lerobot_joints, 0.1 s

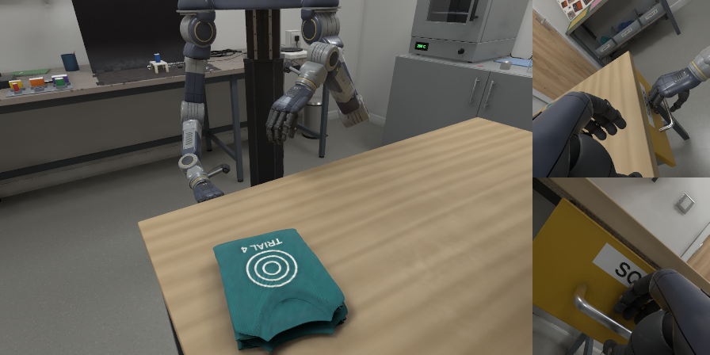R joints 54 12 -71 65 113 -22 -107, 549 -64 684, 50 36 -79, 65 44 62, 32, tips 15 23 124, 21 70 125, 4 70 125, -13 70 122, -27 72 109. L joints 43 34 -55 116 45 -88 -8, 449 100 918, 8 -8 -99, -72 68 -11, 55, tips 15 -12 124, 21 -82 126, 4 -82 125, -13 -82 122, -28 -84 110. Torso joints 538. Base. Camera 1277 136 1255, -87 -9 -49, -9 100 -2
{"right_j1.pos": 53.8, "right_j2.pos": 12.1, "right_j3.pos": -70.9, "right_j4.pos": 65.3, "right_j5.pos": 112.9, "right_j6.pos": -21.8, "right_j7.pos": -106.9, "right_grip.pos": 33, "right_thumb_x.pos": 14.9, "right_thumb_y.pos": 22.8, "right_thumb_z.pos": 124.0, "right_index_x.pos": 20.8, "right_index_y.pos": 69.9, "right_index_z.pos": 125.1, "right_middle_x.pos": 4.2, "right_middle_y.pos": 69.6, "right_middle_z.pos": 124.7, "right_ring_x.pos": -12.8, "right_ring_y.pos": 70.5, "right_ring_z.pos": 121.7, "right_little_x.pos": -27.0, "right_little_y.pos": 72.3, "right_little_z.pos": 109.1, "left_j1.pos": 43.4, "left_j2.pos": 34.2, "left_j3.pos": -54.9, "left_j4.pos": 116.3, "left_j5.pos": 44.7, "left_j6.pos": -88.2, "left_j7.pos": -7.8, "left_grip.pos": 57, "left_thumb_x.pos": 14.6, "left_thumb_y.pos": -11.9, "left_thumb_z.pos": 124.2, "left_index_x.pos": 20.6, "left_index_y.pos": -82.1, "left_index_z.pos": 125.7, "left_middle_x.pos": 4.1, "left_middle_y.pos": -82.0, "left_middle_z.pos": 125.1, "left_ring_x.pos": -12.6, "left_ring_y.pos": -82.2, "left_ring_z.pos": 121.7, "left_little_x.pos": -27.7, "left_little_y.pos": -84.4, "left_little_z.pos": 109.6, "t1.pos": 538.0, "forward.pos": 0.0, "left.pos": 0.0, "turn_left.pos": 0.0}

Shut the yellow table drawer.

{"right_j1.pos": 54.3, "right_j2.pos": 11.8, "right_j3.pos": -71.1, "right_j4.pos": 65.4, "right_j5.pos": 112.5, "right_j6.pos": -22.0, "right_j7.pos": -106.9, "right_grip.pos": 33, "right_thumb_x.pos": 14.8, "right_thumb_y.pos": 23.1, "right_thumb_z.pos": 124.0, "right_index_x.pos": 20.7, "right_index_y.pos": 70.1, "right_index_z.pos": 125.1, "right_middle_x.pos": 4.2, "right_middle_y.pos": 70.5, "right_middle_z.pos": 124.8, "right_ring_x.pos": -12.7, "right_ring_y.pos": 70.7, "right_ring_z.pos": 121.8, "right_little_x.pos": -27.1, "right_little_y.pos": 72.6, "right_little_z.pos": 109.1, "left_j1.pos": 43.4, "left_j2.pos": 34.2, "left_j3.pos": -54.8, "left_j4.pos": 116.3, "left_j5.pos": 44.7, "left_j6.pos": -88.2, "left_j7.pos": -7.8, "left_grip.pos": 58, "left_thumb_x.pos": 14.6, "left_thumb_y.pos": -11.9, "left_thumb_z.pos": 124.2, "left_index_x.pos": 20.6, "left_index_y.pos": -82.2, "left_index_z.pos": 125.7, "left_middle_x.pos": 3.8, "left_middle_y.pos": -82.2, "left_middle_z.pos": 124.9, "left_ring_x.pos": -12.7, "left_ring_y.pos": -82.3, "left_ring_z.pos": 121.7, "left_little_x.pos": -27.6, "left_little_y.pos": -84.4, "left_little_z.pos": 109.5, "t1.pos": 538.0, "forward.pos": 0.0, "left.pos": 0.0, "turn_left.pos": 0.0}
